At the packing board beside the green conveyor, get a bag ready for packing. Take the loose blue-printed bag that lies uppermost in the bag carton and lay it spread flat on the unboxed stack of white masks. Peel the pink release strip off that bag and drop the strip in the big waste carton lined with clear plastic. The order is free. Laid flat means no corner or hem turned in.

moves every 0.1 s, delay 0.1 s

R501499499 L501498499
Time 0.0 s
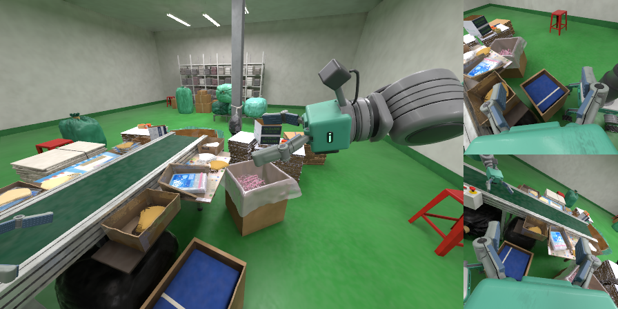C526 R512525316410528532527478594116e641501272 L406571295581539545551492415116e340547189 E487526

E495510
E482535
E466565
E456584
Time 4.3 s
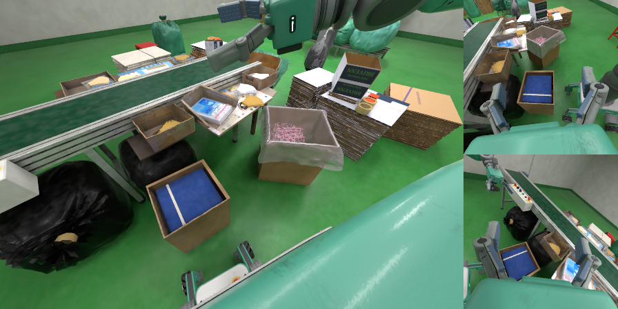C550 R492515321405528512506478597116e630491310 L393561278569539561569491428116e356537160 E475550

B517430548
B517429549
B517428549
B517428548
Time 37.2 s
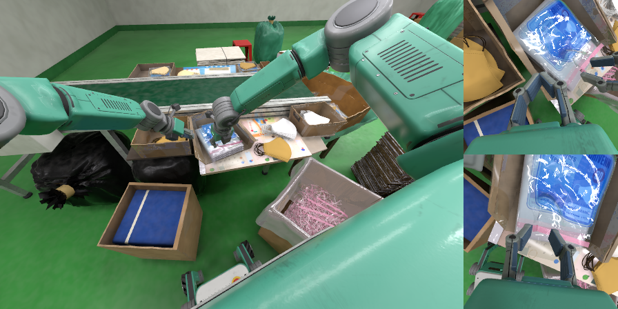C550 R485622366483594530588500548032e562520343 L454618372542580542591463481000e417525280 E475550

R500495499501500501500
R500492498503501502497
R500493497508502505500
R500496496511502508496
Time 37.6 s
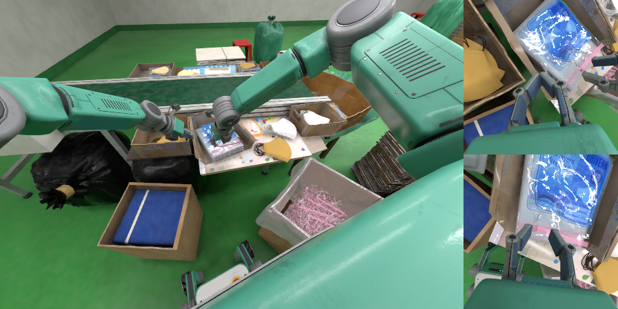C550 R485620366482592534588501547031e563519343 L454618372542580542591463481000e417525280 E475550

R499498496513502509500
R499499496513502510500 L501498499
R499498496513502510500 L505498500
R499498496514502510497 L510498503
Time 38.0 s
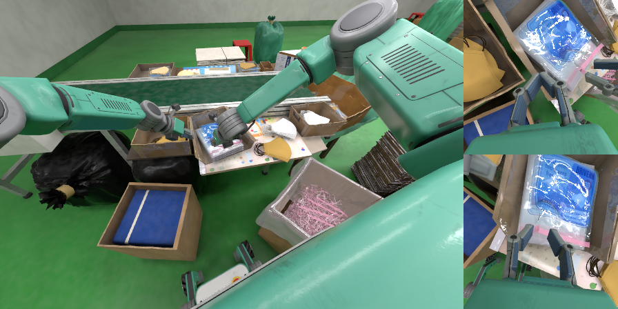C550 R485620364471581551590505544028e568525344 L454618372542580542591463481000e418525280 E475550

R499498496514502510500 L518498506
R499498496513502510500 L525499509
R499498496510502507500 L529498511
R500498498506501505500 L530498511
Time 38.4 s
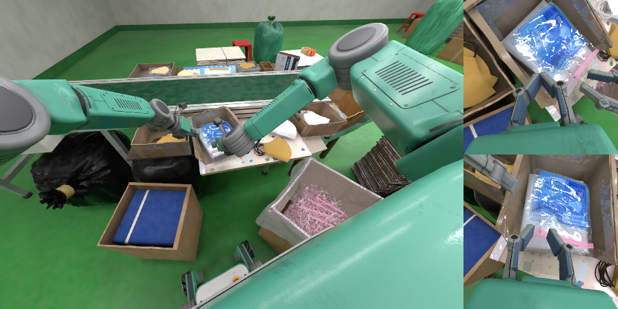C550 R485620363462565566590509543025e571534344 L463618376542580542591462481000e427530282 E475550

R499498498503500502500 L528500511e527527503
L525503509e522533501
R499498499501500500500 L516507505e515531499
L507510501e507528498
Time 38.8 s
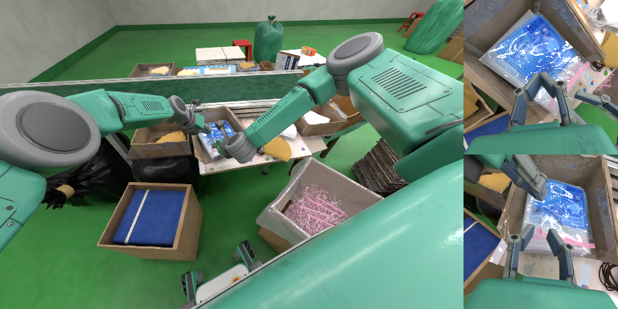C550 R484619363461561568590510543025e571535344 L475619381542580542591462481000e436540282 E475550

L503512498e504526498
L501511498e504524497
L501510498e505525496
L501510497e506525496
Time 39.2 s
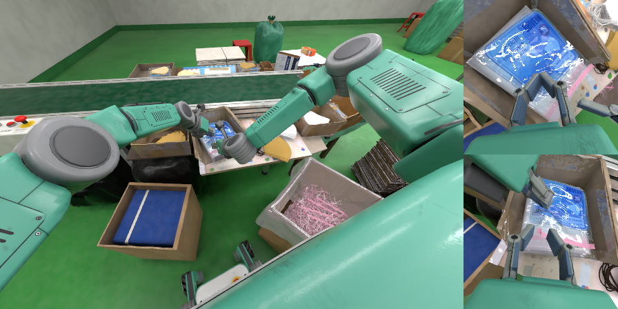C550 R484619363461561569590510543025e571536344 L476625382542580542591462481000e437548282 E475550

L500509497e507524496
L500507497e508522496
L499504497e507516496
Le505509497
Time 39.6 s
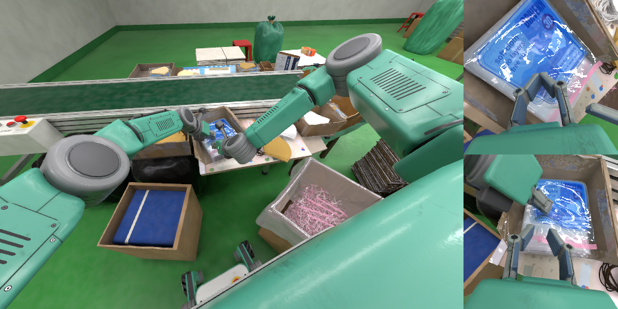C550 R484619363461561569590510543025e571536344 L476629382542580542591462481000e438555281 E475550

hold
hold
hold
hold
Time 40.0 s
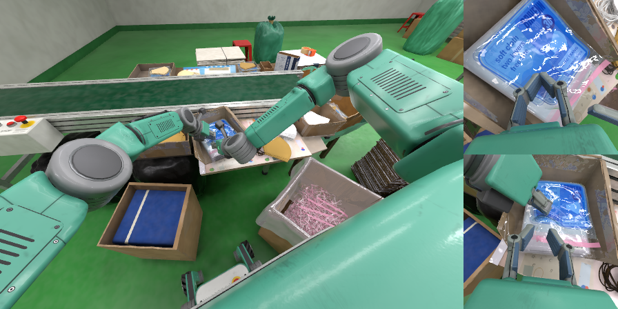C550 R484619363461561569590510543025e571535344 L476629382542580543591462481000e438555281 E475550

hold
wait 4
R499501499500498499500 Le502508497
R499504500500495498500 L501500495
R499508501501491497500 L500501495
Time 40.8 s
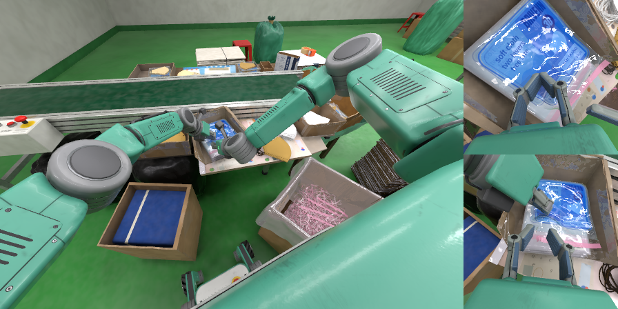C550 R484621363459562567589509546025e571536344 L476629382542580543591462481000e438556280 E475550

R499511501502489497500
R500512501501492498500 L500502496
R500511500501496499500
R499507500 L500503495
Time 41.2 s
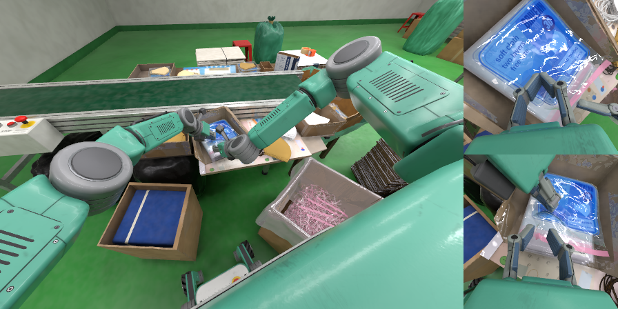C550 R484626364454562563583505556025e572538345 L476629383542580543591462481000e439557280 E475550

R499505500
R499503500
hold
hold
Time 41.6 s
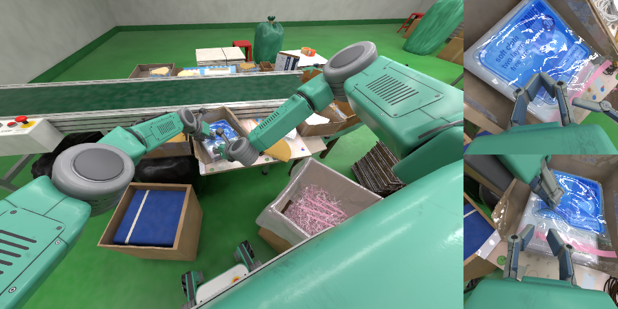C550 R484628364453562564583505556025e571539345 L476629383542580543591462481000e439557280 E475550

R499498499
hold
hold
hold
R499498500
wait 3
R500499500500500500475
hold
hold
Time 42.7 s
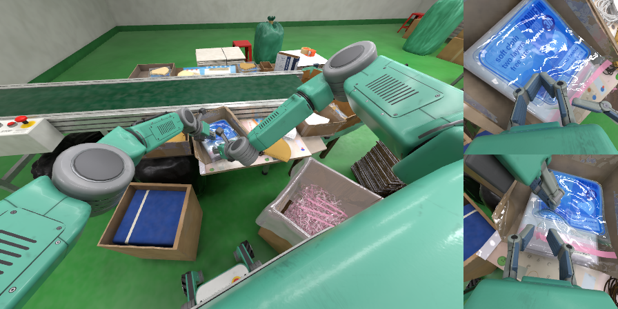C550 R484628364453562564583505556025e571539345 L476629383542580543591462481000e439557280 E475550

hold
hold
hold
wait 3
R500498498
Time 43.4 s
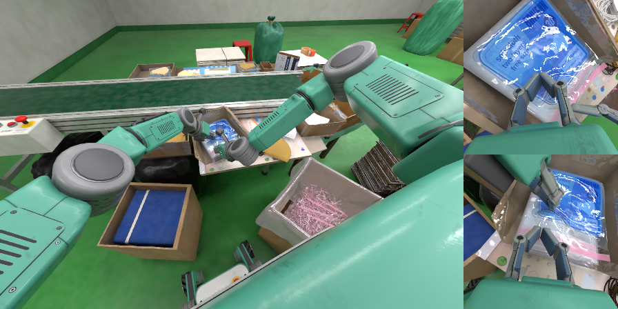C550 R484628364453562564583505556003e571539345 L476629383542580543591462481000e439557280 E475550

R500497498
R501497497
R501496497
R501496497
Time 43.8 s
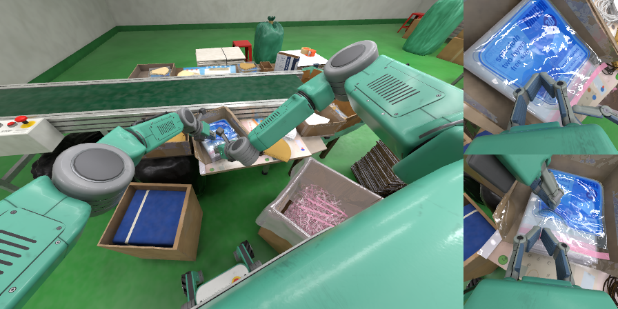C550 R484627363453561564583505556003e572539345 L476629383542580543591462481000e439557280 E475550

R501496497
R501497497
R501497497
R501496496
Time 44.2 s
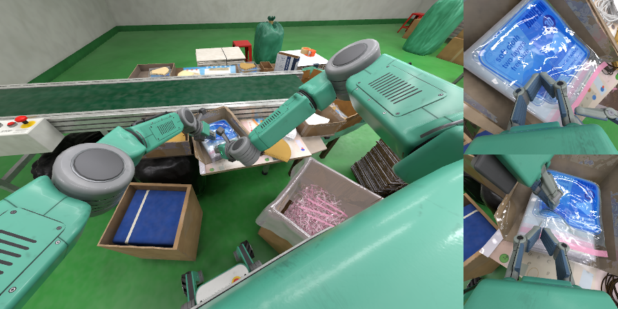C550 R484626363453561564583505556003e572538345 L476629383542580543591462481000e439557280 E475550

R501496496
R501496495
R502496495
R502496495
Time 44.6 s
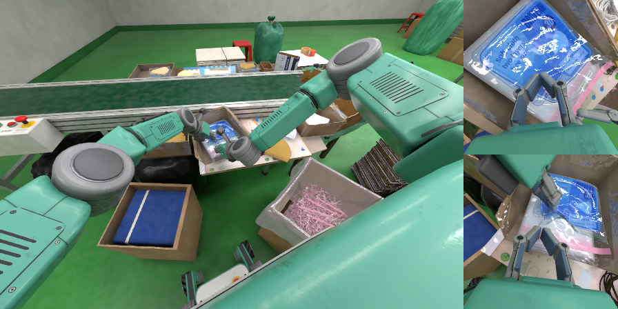C550 R485625362453561564583505556003e573537344 L477629383542580542591462481000e439557280 E475550

R499500499 L499498497
hold
hold
hold
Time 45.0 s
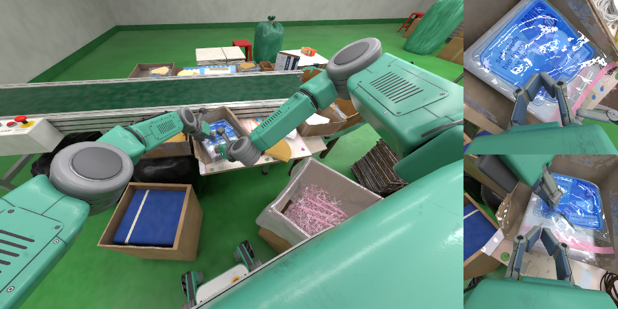C550 R485625362453562563583505556003e573538344 L476629382542580542591462481000e439557280 E475550

hold
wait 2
L500500496
L499501496
L499501496
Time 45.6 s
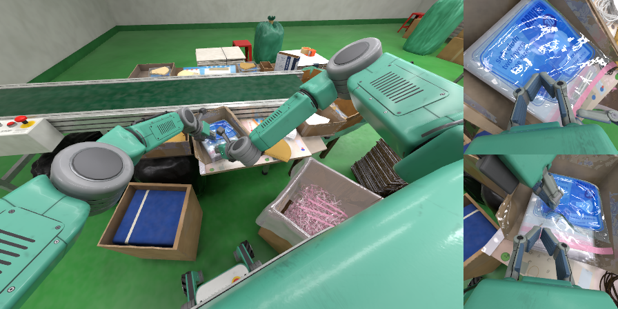C550 R485625362453561564583505556003e573538344 L476629383542580542591462481000e439557280 E475550

hold
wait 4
R501498498
R501497497
R501496496
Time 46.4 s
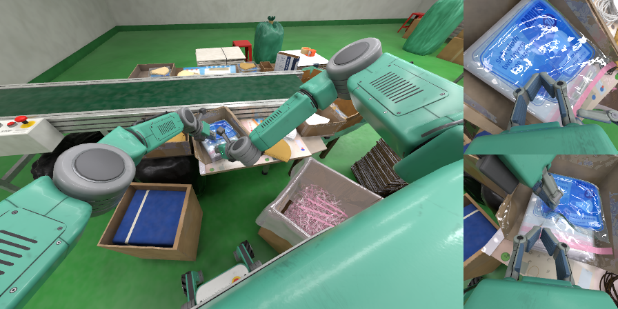C550 R485625362453561564583505556003e573537344 L476629383542580542591462481000e440557280 E475550

R501495495
R502495495
R502495495
R502495495
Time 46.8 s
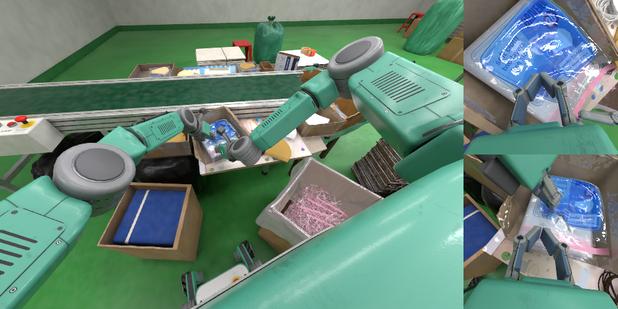C550 R485624362453561564583505556003e573537344 L477629382542580542591462481000e440557280 E475550

R502495494
hold
hold
hold
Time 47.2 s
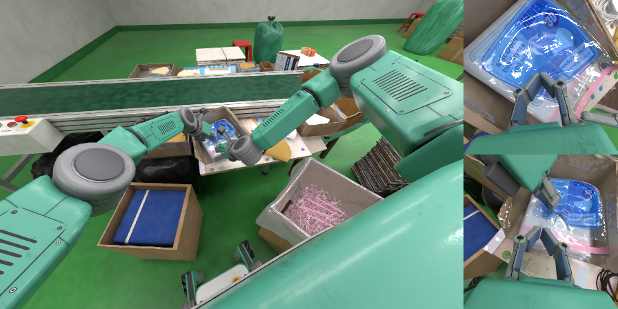C550 R485623361453561564583505556003e574536344 L477629382542580542591462481000e440557280 E475550

hold
hold
hold
hold
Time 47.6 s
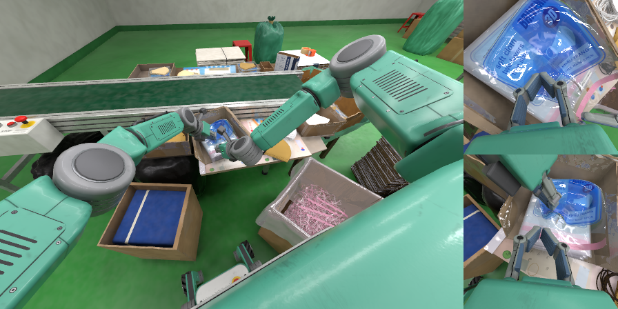C550 R485623361453561564583505556003e574536344 L477629382542580542591462481000e440557280 E475550

hold
L498502497
L498503497
hold
hold
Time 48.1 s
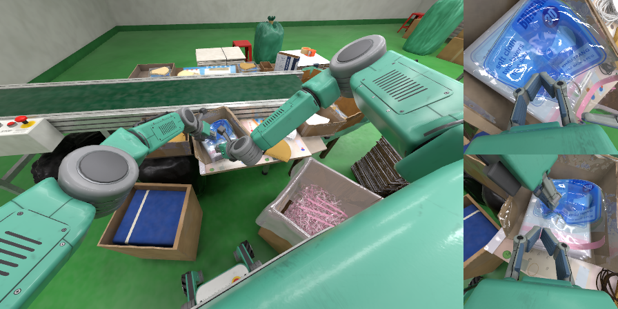C550 R485623361453561564583505556003e574536344 L477629383542580542591462481000e441559280 E475550

hold
hold
R501498495
R501497494
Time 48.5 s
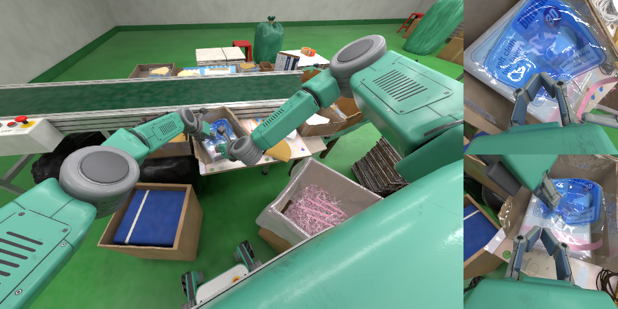C550 R486623361453561564583505556003e574536344 L477629383542580542591462481000e441559280 E475550

R502497494 L497503496
R502496493
R502496493
R502496492
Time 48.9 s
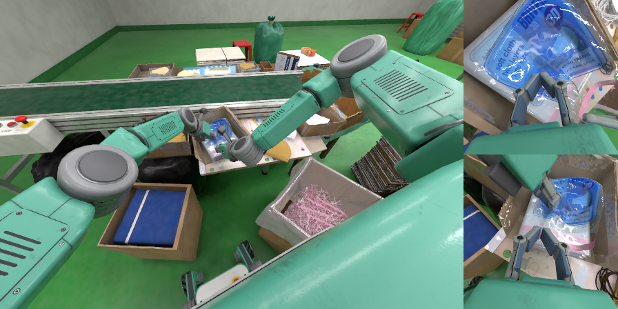C550 R486622361453561564583505555003e574536344 L477629382543580542590462481000e441558280 E475550

R502497492
R502497492
R502496492
R502496494
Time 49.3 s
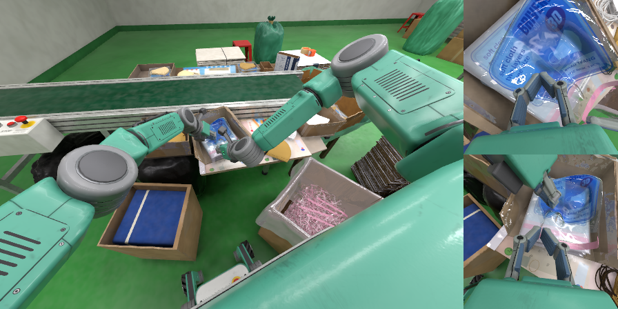C550 R486622359453561564583505556003e575536344 L477629383542580542591462481000e441558280 E475550

hold
R501498495
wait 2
R500501496
R500503497499499500500
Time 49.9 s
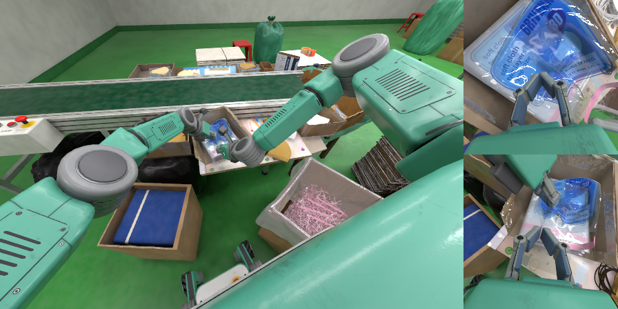C550 R487622359453561564583505556003e575536344 L477629383542580542591462481000e441558280 E475550

R499505498
R499506500
R499506500499499499500
R499505501
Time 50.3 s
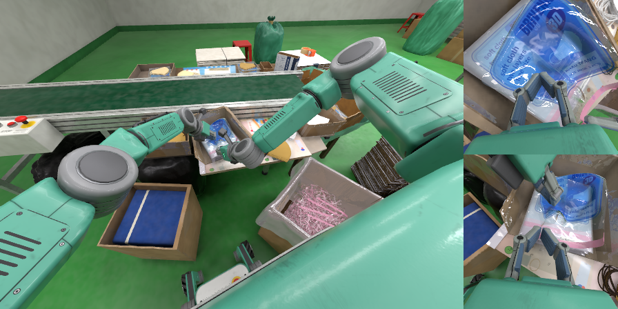C550 R486625359453562563582506556003e574538344 L476629383542580542591462481000e441558280 E475550

hold
R499500500
hold
hold
hold
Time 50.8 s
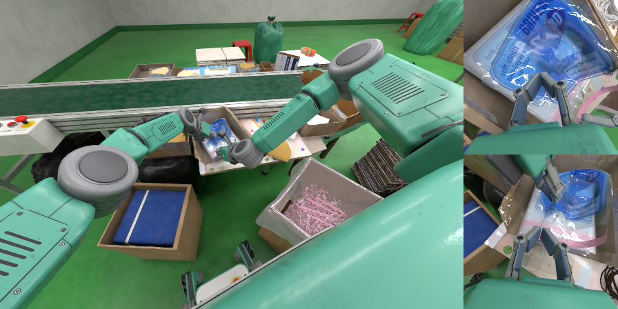C550 R486626359453562562582505557003e574538344 L476629383542580543591463481000e441558280 E475550

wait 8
R500499499500500500512
hold
hold
hold
hold
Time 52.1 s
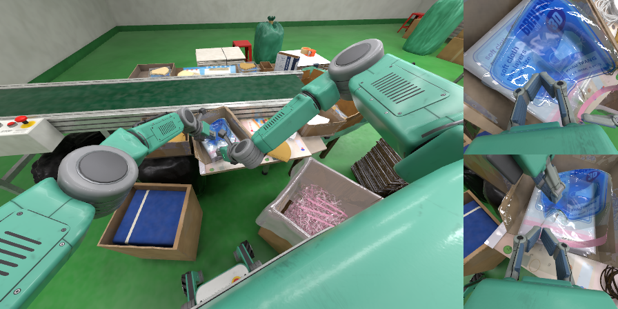C550 R486626359453562562582506557006e574538344 L476629383542580543591463481000e441558280 E475550

hold
hold
hold
hold
hold
R499499500500500500485
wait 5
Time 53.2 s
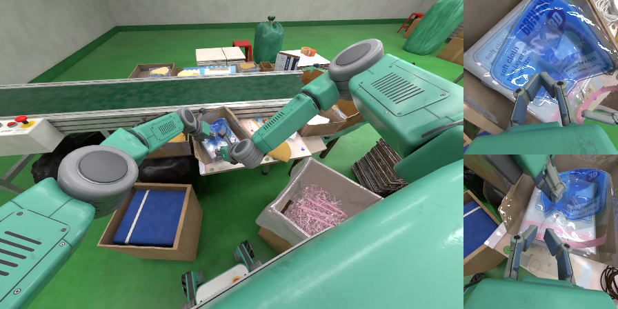C550 R486626359453562562582506557015e574538344 L476629383542580543591463481000e441558280 E475550

hold
hold
hold
hold
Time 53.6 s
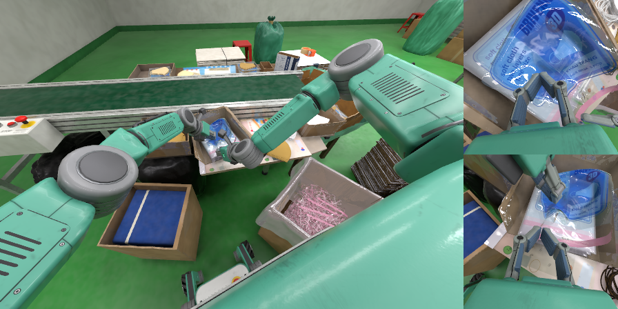C550 R486626359453562562582506557003e574538344 L476629383542580543591463481000e441558280 E475550

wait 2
L502496495500501499500
L499491493500500499500
R500498499 L494484492500499499500e478467507
L490478491500497498510e480461505
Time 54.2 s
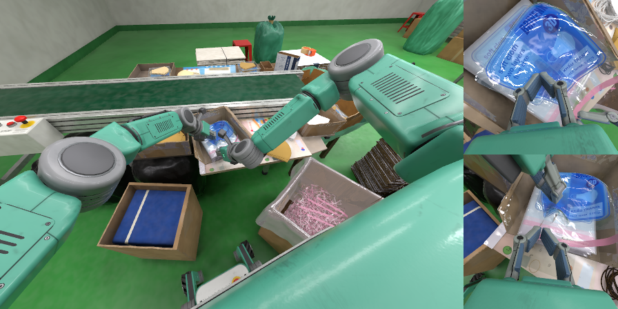C550 R486626359453563562582506557003e574538344 L476627381543580543590462481000e434550281 E475550

L490479488499493495507e480462502
L488484484498489491509e478466501
Re500502500 L486489483497487489500e477474498
L487492483497487489513e478483497
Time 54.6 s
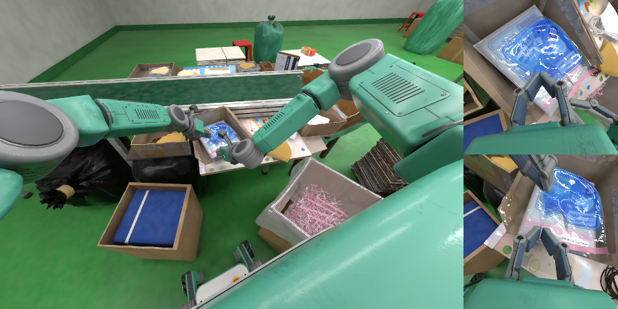C550 R486626359453562562582506557003e574538344 L471620376545576547587451496004e423533282 E475550

L490495483497487489500e479489496
L490495483497487489514e477492495
L493497484496488488500e478499495
L496499486494490487519e481505495
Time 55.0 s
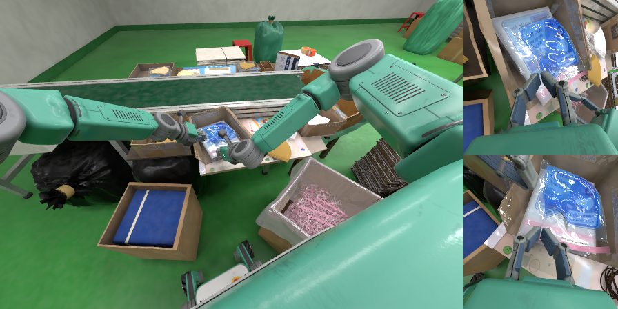C550 R486626359453562562582506557003e574538344 L467619369547571553577438515006e413528279 E475550

L500503488493493486500e485512496
L502503489492495485506e488516498
L504505489491496485500e492516498
L504505490491496486500e495516499
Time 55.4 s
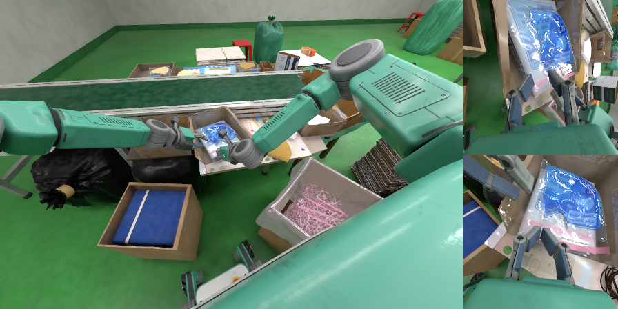C550 R486626359453562562582506557003e575538344 L467621365557566549560426530028e407532278 E475550

L505504493494497488500e498514500
L503502495496499492500e501509500
L501499497498500496500
L500499497499500499503
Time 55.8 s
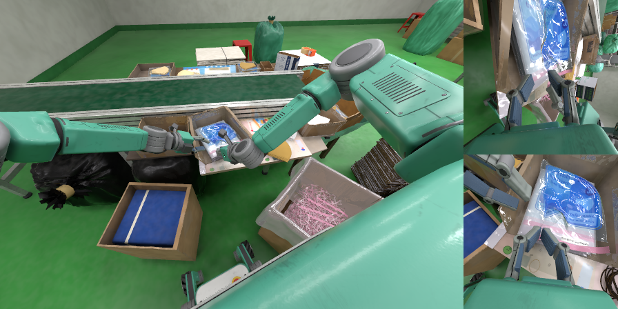C550 R486626359453562562582506557003e575538344 L469622363564562546550421537028e406535277 E475550

hold
hold
hold
hold
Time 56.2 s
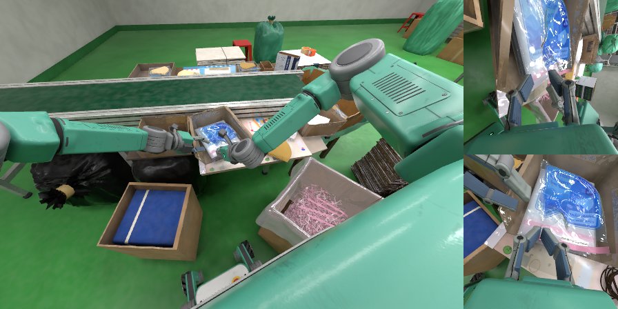C550 R486626359453562562582506557003e575538344 L469622363564562546550421537031e406535277 E475550

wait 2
R500496499 L502499500501500499497
R500494499 L505499501502500497500
R499491499 L509499502504501496494
R499490499 L510499503504501495493e503517500
